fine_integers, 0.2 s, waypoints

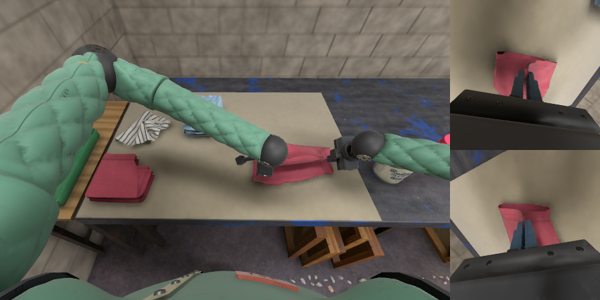R 589 -424 884, 42 0 -91, -91 0 -42, 3. L 555 -141 903, 42 -4 -91, 90 -9 42, 8. Base. Head 0 52. Camera 137 -6 1520, 62 0 -79, 0 -100 0
58919,-42381,88387,-19760,19792,-4373,302,55535,-14136,90285,20684,18690,4141,791,0,0,0,-8,8994

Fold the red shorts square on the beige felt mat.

57853,-42389,86619,-19638,19308,-4890,0,53816,-14052,87299,20405,18318,4624,510,-22,-42,-3,-12,8992
